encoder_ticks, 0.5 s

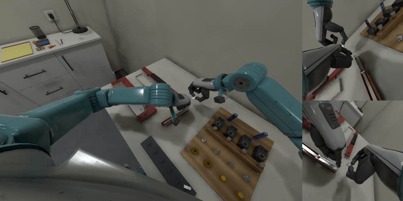R joints 70 33 -57 104 60 -73 10, 538 -78 95, -1 -1 -100, 64 77 -1, 1, tips 19 34 107, 19 54 108, 6 45 62. L joints 63 22 -70 118 28 -78 47, 466 -22 56, 8 -6 -99, -80 59 -10, 0, tips 24 -81 90, 21 -109 123, 6 -43 74. Torso joints 223. Base. Camera 174 24 487, 56 20 -80, 33 -94 0
2840,2421,1398,3236,2735,1219,2157,1,19,34,107,19,54,108,6,45,62,2763,2300,1251,3391,2363,1159,2577,0,24,-81,90,21,-109,123,6,-43,74,223,0,0,2048

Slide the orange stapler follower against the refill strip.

2788,2425,1382,3171,2734,1301,2058,0,19,40,104,20,50,106,6,45,62,2764,2300,1251,3391,2363,1159,2577,0,25,-82,88,21,-108,123,6,-43,74,223,0,0,2048
